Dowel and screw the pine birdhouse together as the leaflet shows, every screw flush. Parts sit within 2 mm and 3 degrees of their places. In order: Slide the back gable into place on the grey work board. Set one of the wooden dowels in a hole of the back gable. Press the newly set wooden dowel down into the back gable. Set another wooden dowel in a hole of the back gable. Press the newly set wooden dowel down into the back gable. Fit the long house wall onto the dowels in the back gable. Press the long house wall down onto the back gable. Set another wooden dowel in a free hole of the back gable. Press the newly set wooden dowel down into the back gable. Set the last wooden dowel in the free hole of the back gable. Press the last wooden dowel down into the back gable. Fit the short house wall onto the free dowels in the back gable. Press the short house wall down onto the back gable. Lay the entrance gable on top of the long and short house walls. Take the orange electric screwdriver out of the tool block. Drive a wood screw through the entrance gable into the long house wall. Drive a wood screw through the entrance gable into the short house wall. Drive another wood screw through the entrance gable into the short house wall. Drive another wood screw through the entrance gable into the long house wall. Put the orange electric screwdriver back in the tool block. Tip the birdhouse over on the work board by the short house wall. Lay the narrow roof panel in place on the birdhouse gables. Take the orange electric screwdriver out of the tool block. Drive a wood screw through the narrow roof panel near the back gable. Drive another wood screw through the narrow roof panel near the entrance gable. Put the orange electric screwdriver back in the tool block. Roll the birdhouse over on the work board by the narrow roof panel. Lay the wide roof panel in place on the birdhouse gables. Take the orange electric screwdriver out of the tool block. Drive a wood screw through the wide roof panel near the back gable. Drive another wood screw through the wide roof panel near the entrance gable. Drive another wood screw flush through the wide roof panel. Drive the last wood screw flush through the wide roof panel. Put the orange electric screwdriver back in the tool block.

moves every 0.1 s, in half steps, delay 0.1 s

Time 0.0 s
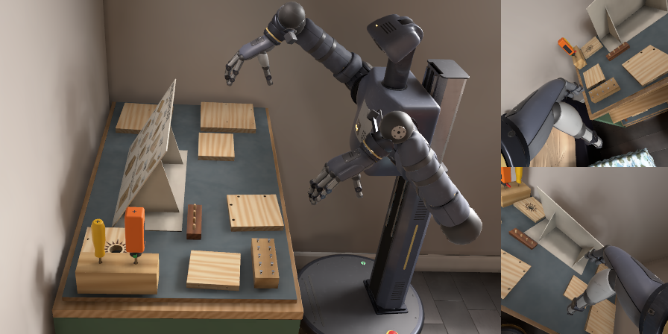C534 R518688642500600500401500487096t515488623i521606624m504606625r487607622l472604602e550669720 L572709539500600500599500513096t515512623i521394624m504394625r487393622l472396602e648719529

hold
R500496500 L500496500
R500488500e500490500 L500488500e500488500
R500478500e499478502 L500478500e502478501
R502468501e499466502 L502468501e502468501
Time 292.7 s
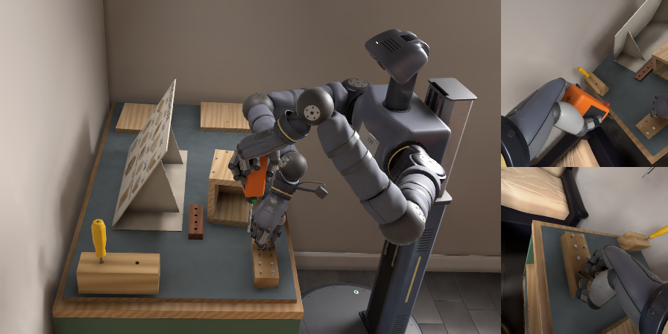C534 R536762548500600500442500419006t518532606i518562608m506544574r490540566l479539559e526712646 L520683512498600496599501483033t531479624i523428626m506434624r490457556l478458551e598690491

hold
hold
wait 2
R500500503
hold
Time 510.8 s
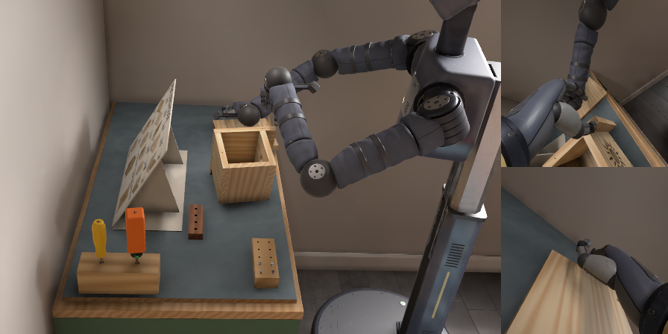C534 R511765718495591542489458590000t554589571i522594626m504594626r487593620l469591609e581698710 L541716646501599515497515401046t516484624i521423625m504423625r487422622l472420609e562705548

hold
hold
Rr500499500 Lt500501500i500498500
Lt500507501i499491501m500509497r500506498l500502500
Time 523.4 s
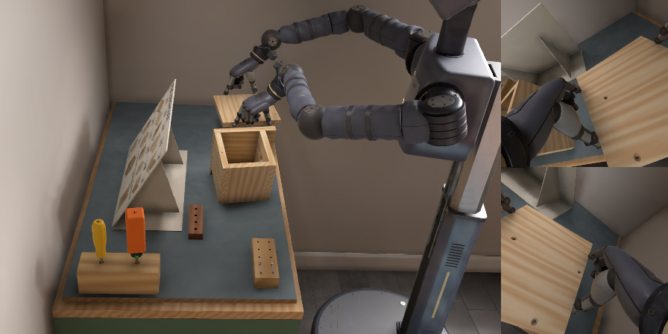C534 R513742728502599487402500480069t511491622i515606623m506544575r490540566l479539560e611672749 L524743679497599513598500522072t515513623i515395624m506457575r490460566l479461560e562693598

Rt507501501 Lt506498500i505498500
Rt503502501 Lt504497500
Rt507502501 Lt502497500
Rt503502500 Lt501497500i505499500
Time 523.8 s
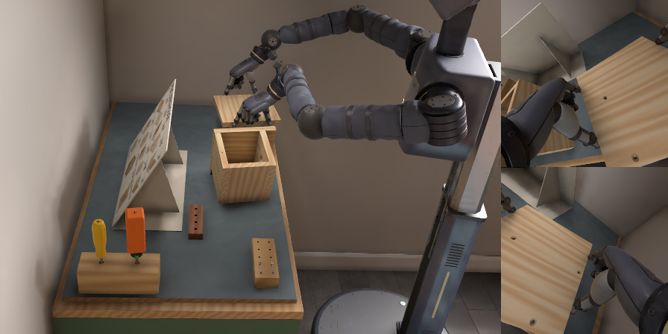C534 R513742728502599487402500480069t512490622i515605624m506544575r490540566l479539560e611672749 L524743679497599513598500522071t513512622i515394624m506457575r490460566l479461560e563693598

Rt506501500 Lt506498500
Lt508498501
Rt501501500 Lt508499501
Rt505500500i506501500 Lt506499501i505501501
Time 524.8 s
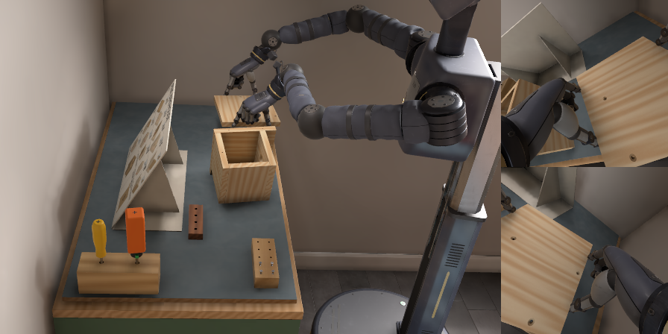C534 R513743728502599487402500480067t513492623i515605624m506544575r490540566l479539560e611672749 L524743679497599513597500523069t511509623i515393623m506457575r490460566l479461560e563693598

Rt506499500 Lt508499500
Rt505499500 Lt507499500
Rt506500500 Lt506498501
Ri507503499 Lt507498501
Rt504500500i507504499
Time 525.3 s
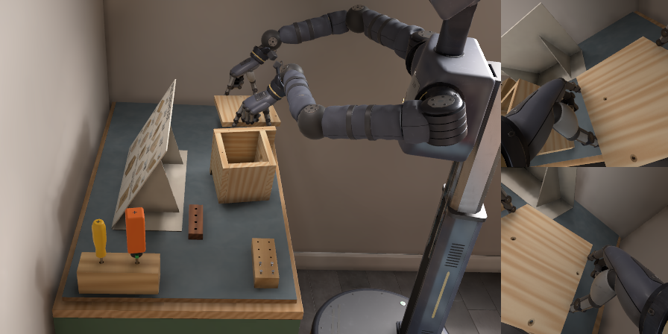C534 R513743728502599487402500480067t513491623i515604624m506544575r490540566l479539560e611672749 L524743679497599513597500522069t511510622i515395623m506457575r490460566l479461560e563693598

Rt506500500 Lt506499501
Rt505500500i507504499 Lt507499501i506502501
Rt504500500i507504499 Lt508499500i506503501
Rt506500500 Lt508499500i506504501
Rt505500500 Lt508499500i506505502
Rt504499500 Li506506502
Rt506499500 Lt506498501i506507503
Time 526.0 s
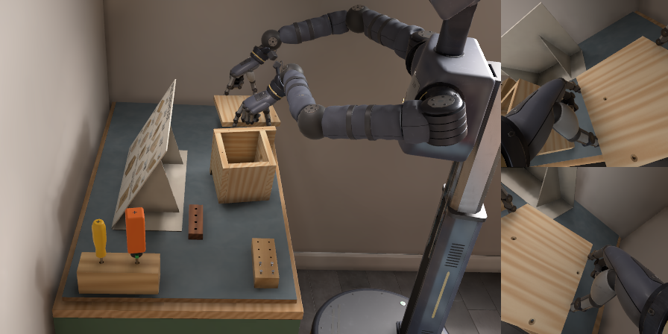C534 R513743728502599487402500480067t513493623i515606624m506544575r490540566l479539560e611672749 L523743679497599513597500523068t512510622i515396623m506457575r490460566l479461560e563693598

Rt506499500 Lt507498501i506507503
Lt506498501i506507503
Rt507499500 Lt505498500i506507502
Rt505499500 Lt506499501
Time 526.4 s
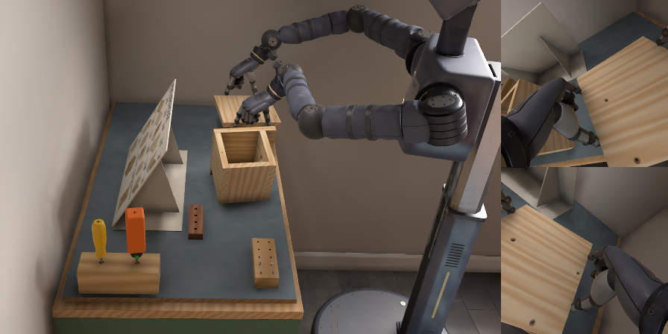C534 R513743728502599487402500480067t512492623i516605624m506544575r490540566l479539560e611672749 L523743679497599513597500523066t513510623i515401626m506457575r490460566l479461560e563693598

Rt506499500i506503499 Lt505499500
Rt507499500 L505494511t506499500
Rt508499500
Ri506504498
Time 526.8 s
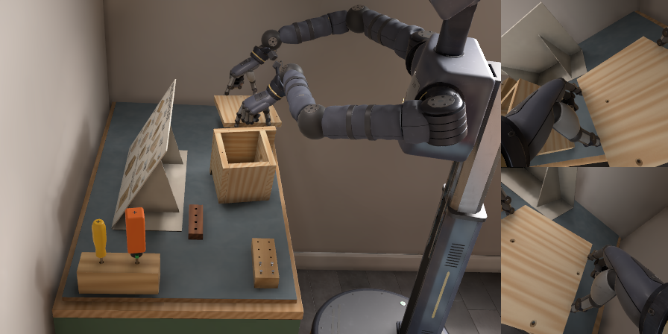C534 R513743728502599487402500480067t511492623i516604624m506544575r490540566l479539560e611672749 L523743679497599513597500523065t514510622i515403626m506457575r490460566l479461560e563693598

Rt506500500i506505498
Rt507500501i506506498
Rt508500500 Lt505499501
Ri506506497 Li506502501
Ri506506497
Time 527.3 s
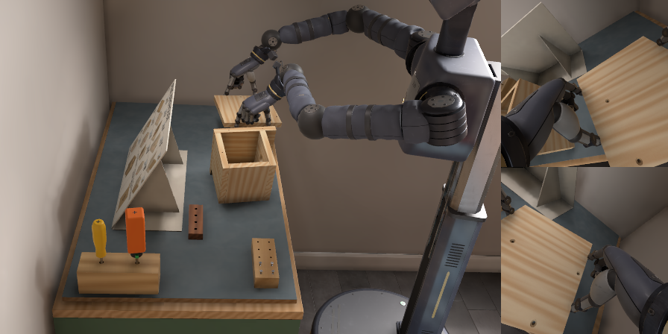C534 R513743728502599487402500480067t511492623i516605624m506544575r490540566l479539560e611672750 L523743679497599513597500523064t514509623i515403626m506457575r490460566l479461560e563693598

Rt507499500 Lt508499500
Rt508499500i506507497 Lt505500500
Rt503497501 Lt498502500
Rt501496500 Lt495504500
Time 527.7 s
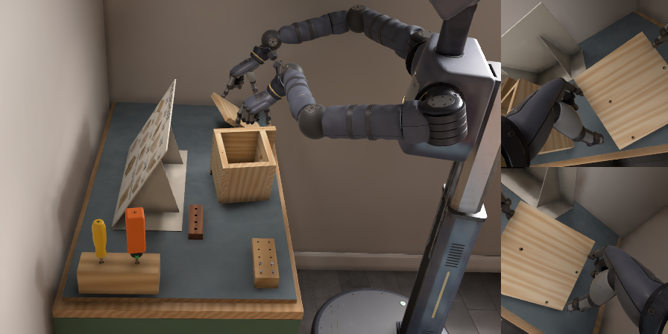C534 R513742728502599487402500480070t518491623i514609622m506544575r490540566l479539560e611672749 L524743680497599513597500523062t520509623i516405626m506457575r490460566l479461560e563693599

Li506499500
Rt496499499i507502499
Rt496500500i508501500 Li506498500
Rt497500500
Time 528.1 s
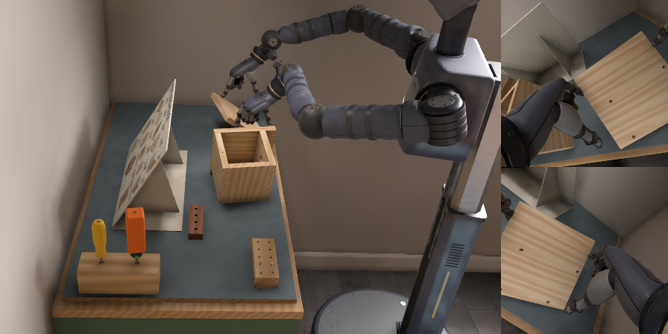C534 R513742728502599487402500481074t517488623i514610622m506544575r490540566l479539560e611672749 L524743680497599513597500523066t515512623i516405626m506457575r490460566l479461560e563693599

Ri508500500
hold
Ri508500500 Li505498500
Ri508500500
Ri509500500
Ri509499500
R504500488
hold
Li505498500
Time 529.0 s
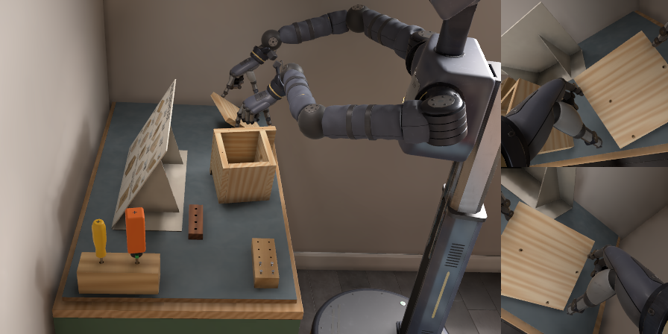C534 R513742728502599487402499481073t515488623i515608622m506544575r490540566l479539560e611672749 L524743680497599513597500523067t515512623i516404626m506457575r490460566l479461560e563693599

Ri509500500 Li505498500
Ri509500500 Li505498500
hold
hold
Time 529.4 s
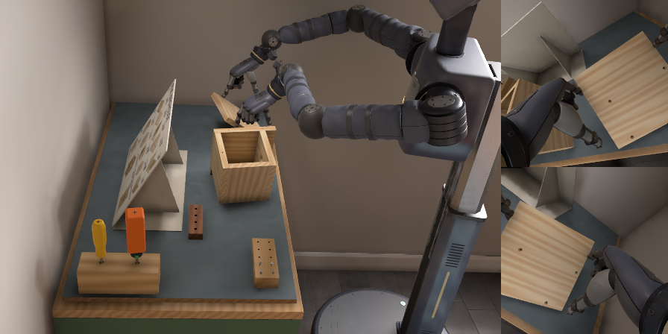C534 R513742728502599487402499481072t515488623i515607623m506544575r490540566l479539560e611672749 L524743680497599513597500523067t515512623i516403626m506457575r490460566l479461560e563693599

Ri509501500
hold
hold
hold
Ri510501500 Li505499500
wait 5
Ri509502499 Li505499500
Li505500501
hold
hold
hold
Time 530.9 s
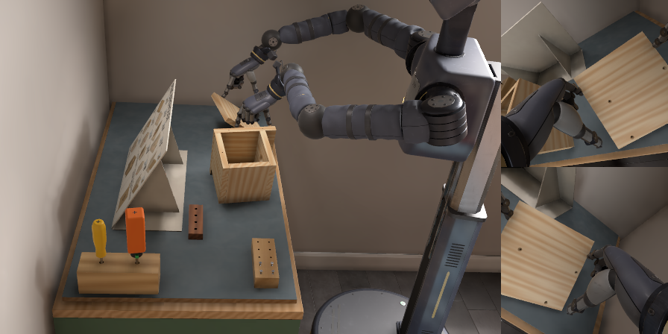C534 R513742728502599487402499481073t515488623i516608623m506544575r490540566l479539560e611672749 L524743680497599513597500523067t515512623i515404626m506457575r490460566l479461560e563693599

hold
Ri508502499 Li506498500
hold
Li506497499
hold
Li506497499
Li506498500
hold
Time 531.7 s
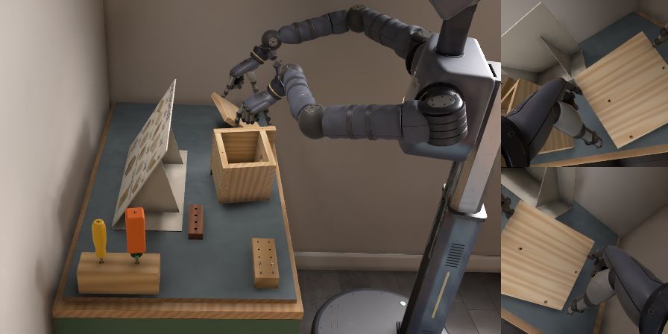C534 R513742728502599487402500481073t515488623i515608623m506544575r490540566l479539560e611672749 L524743680497599513597500523068t515512623i515401625m506457575r490460566l479461560e563693599

Li506501501
Li506502501
Li506503502
Li506503502
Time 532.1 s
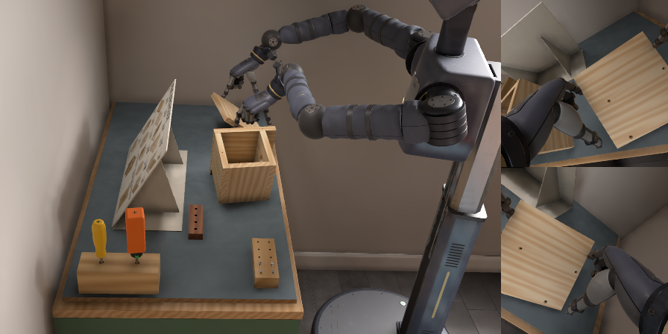C534 R513742728502599487402500481073t515488623i515608623m506544575r490540566l479539560e611672749 L524743680497599513597500523068t515512623i515402625m506457575r490460566l479461560e563693599

Li506503501
Ri508501499
Li506500500
Li506498500
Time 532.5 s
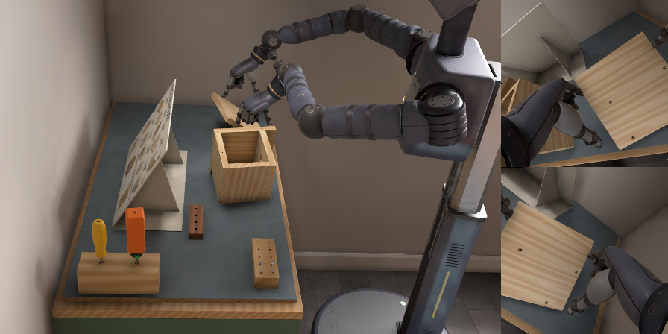C534 R513742728502599487402500481073t515488623i515608623m506544575r490540566l479539560e611672749 L524743680497599513597500523066t515512623i515405626m506457575r490460566l479461560e563693599

hold
hold
hold
hold
hold
Ri507501500
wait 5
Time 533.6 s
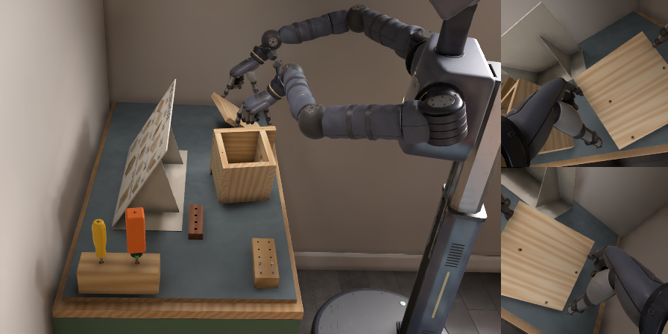C534 R513742728502599487402500481073t515488623i515608623m506544575r490540566l479539560e611672749 L524743680497599513597500523066t515512623i515405626m506457575r490460566l479461560e563693599

hold
Ri508501500
Li506500501
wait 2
Li506499500
Li506498500
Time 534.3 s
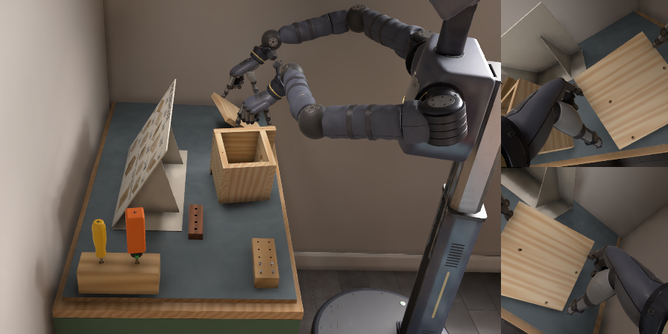C534 R513742728502599487402500481073t515488623i515608623m506544575r490540566l479539560e611672749 L524743680497599513597500523066t515512623i515405627m506457575r490460566l479461560e563693599

hold
Li507497500
hold
R502500487 L501496506i507497500
R498504486500490500500 L496502505
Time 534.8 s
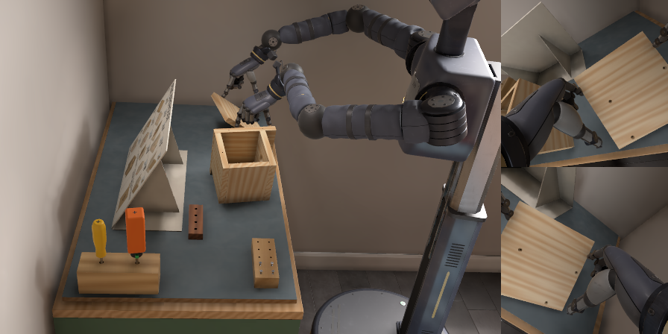C534 R513742728502599487402499481073t515488623i515608623m506544575r490540566l479539560e611672749 L524743680497599513597500523067t515512623i516404626m506457575r490460566l479461560e563693599

R492512487500486500500 L492508504i506497499
R487518488498484499500 L486516502
R482524487498480499500 L484522501502506501500i506497499
R479528488498478499500 L483528500i506498500
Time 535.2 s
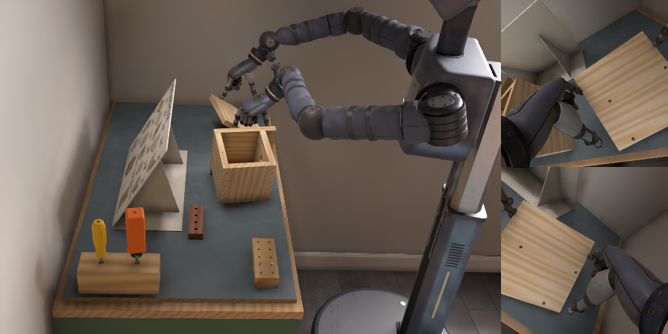C534 R510745728503599487403499475072t515488623i515607623m506544575r490540566l479539560e607676747 L521747679497599513597500523068t515512623i516402625m506457575r490460566l479461560e563695598

R479532488498478499500 L481532499502506501500
R479534488500476500500 L483534500i505501501
R482534487500476500500i509504499 L486536502i505502501
R485534487498480499500 L489536502502506501500i505502501
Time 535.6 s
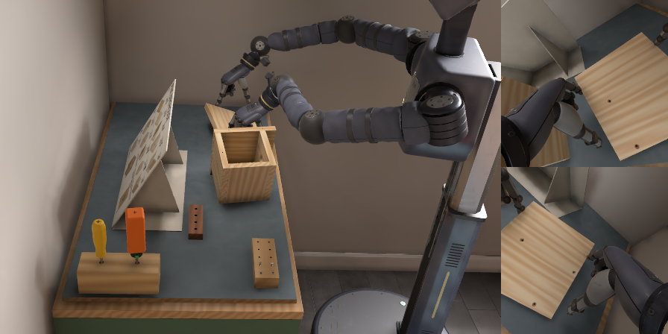C534 R506751728504599488406500465071t515488623i515605624m506544575r490540566l479539560e602681742 L518753677497599513597500523068t515512623i516401625m506457575r490460566l479461560e564698598

R488532486497484500500i509506498 L492534504i505502501
R490530483i509506497 L494532505502506501500i505502501
R495526484 L497528508i505502501
R496522485i509507497 L500522507i505502501
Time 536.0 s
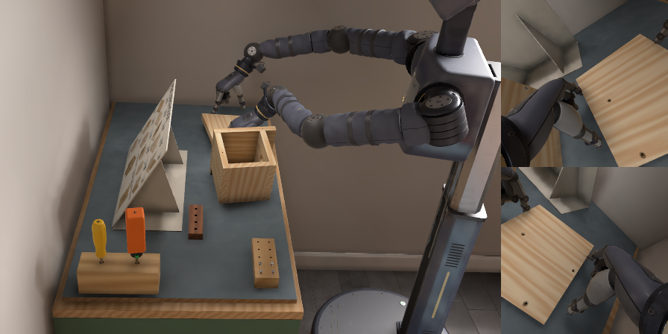C534 R503759728505599488409500458071t515488623i515605624m506544575r490540566l479539560e596688735 L515762676497599513598500522067t515512623i516403626m506457575r490460566l479461560e566701599

R499518484 L501516508
R499514484i508508497 L501512508
R499510484 L501508508
R499504487 L502504504i505499500
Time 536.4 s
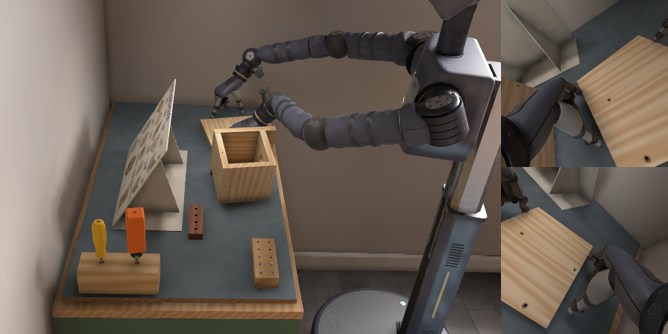C534 R502763728505599488409500458072t515488623i515606624m506544575r490540566l479539560e594690732 L514766676497599513598500522066t515512623i516406626m506457575r490460566l479461560e568703600

R499500492i509508497 L504502501
R498500496 L505500496e492496487
R499500509500496500500i498501499 L503500490i503499500
R497500510i493497501 L504500488500502500500i498495499
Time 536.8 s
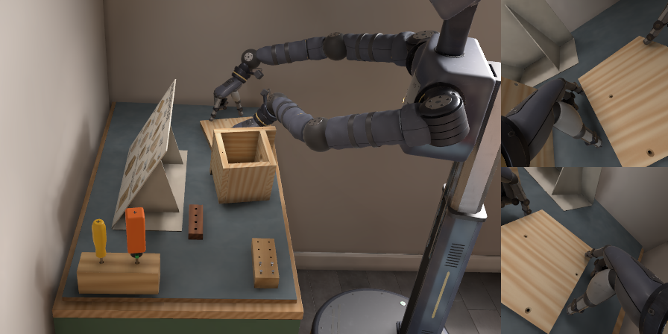C534 R501763727506599487410500456073t515488623i523610623m506544575r490540566l479539560e592691730 L515767676497599514598500520066t515512623i520405626m506457575r490460566l479461560e567703599

R497500510i493497501 L505500489i495491498
R497500510i496499500 L504500488i495491498
R499500509 L503498490i497495498
Ri499500500
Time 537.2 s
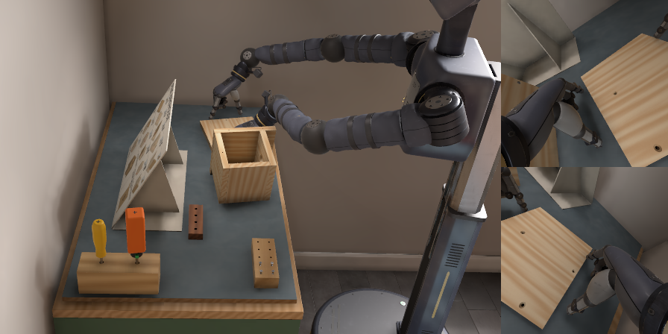C534 R501764730506599487411499455071t515488623i516606624m506544575r490540566l479539560e590692728 L516767673497599514598500520071t515512623i517396624m506457575r490460566l479461560e566703595

R499498502
hold
hold
hold
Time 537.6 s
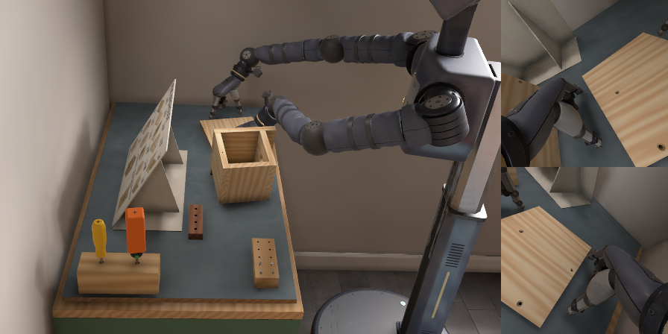C534 R501763731506599487410499455071t515488623i515605624m506544575r490540566l479539560e589692727 L516767673497599514598500520069t515512623i516399625m506457575r490460566l479461560e565704595

hold
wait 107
R500500500500506500500 L502502501500498500500
R499502502500512500500 L504502505500494500500
R499502502500512500500 L504500508500494500500
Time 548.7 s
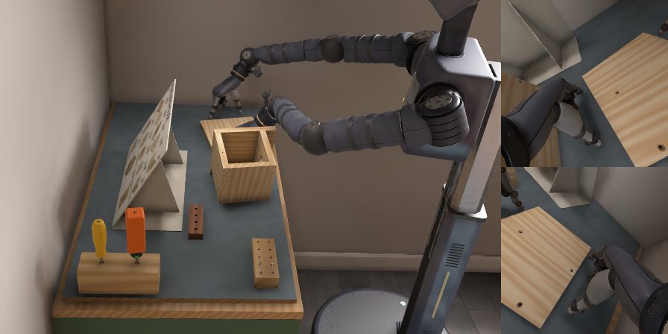C534 R500764730505599487409500458071t515488623i515605624m506544575r490540566l479539560e591692728 L516767673497599514598500521069t515512623i516399625m506457575r490460566l479461560e566704596

R500502500500512500500 L501500508500494500500
R500502500500514500500 L503502507500494500500
R498502499500512500500e511490513 L503502507500494500500
R500512497500508500500 L503500507500494500500
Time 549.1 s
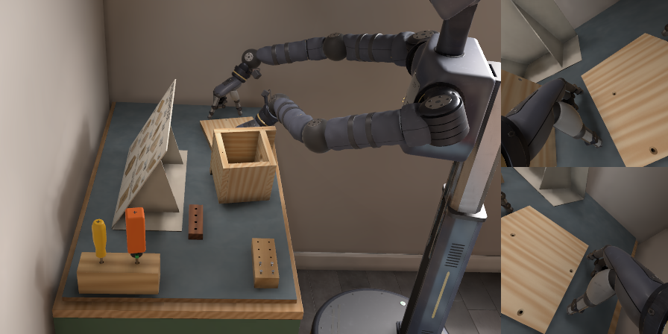C534 R500764731504599487406500466071t515488623i515605624m506544575r490540566l479539560e593692731 L516767675496599513597500525069t515512623i516399625m506457575r490460566l479461560e567704598

R501520498500506500500 L503500507500494500500
R502516494
R503506490
R504500488
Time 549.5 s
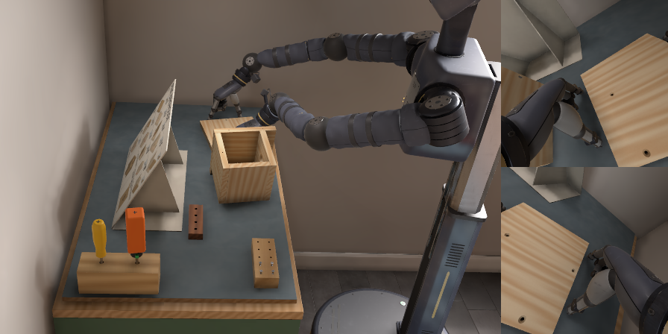C534 R500767730504599486404500471071t515488623i515605624m506544575r490540566l479539560e593692731 L517768676496599513596500529069t515512623i516399625m506457575r490460566l479461560e568704601

R504498488
R505498484
R506500482
R507500480
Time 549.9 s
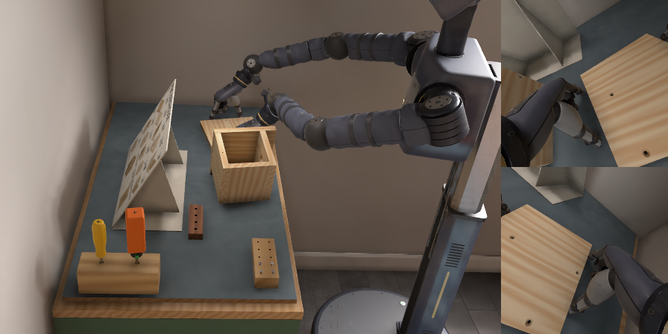C534 R501767727504599487404500471071t514488623i515605624m506544575r490540566l479539560e594691733 L517768676496599513596500529069t515512623i516399625m506457575r490460566l479461560e568704601

R507500480
R506500482
R504498481500500500500t502500500 Li500495498
R504500481i502500500 Li500494498
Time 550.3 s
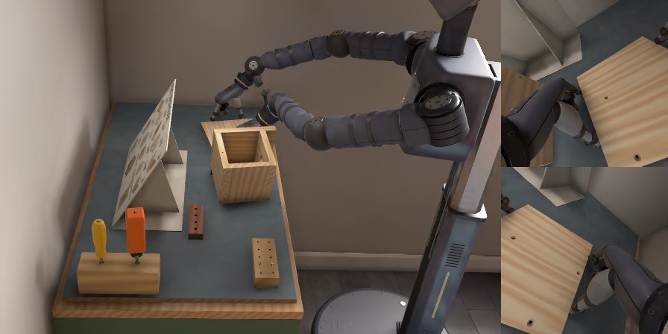C534 R502767723504599487404500471071t512488623i513606623m506544575r490540566l479539560e596690735 L517768675496599513596500529069t513512623i514399625m506457575r490460566l479461560e568704601

R504500481t505499500i504500500 Li501493497
Lt504500500i502492497
R502500487t507500500i506501500 Lt506500501i504493498
Ri506502500 Lt507500501
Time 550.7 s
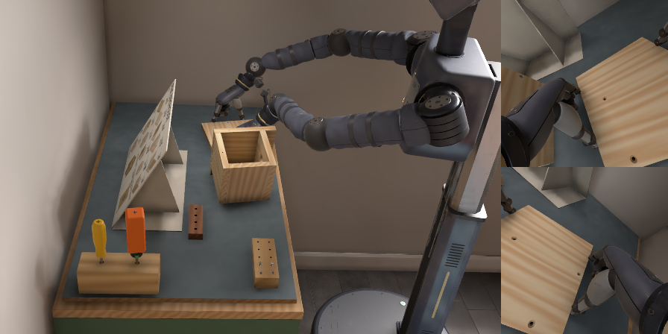C534 R503767722503599487404499472071t512487622i512604624m506544575r490540566l479539560e597689736 L517768675496599513596500529070t510512622i513396624m506457575r490460566l479461560e568704600

Rt507501500 Lt509500501i505494498
Rt507501500i506503500 Lt510499501
R501486488t508501500i506503500 L501484508t511500501
R502464487t510502501i507502500e502470511 L501462508t511499501i505497500
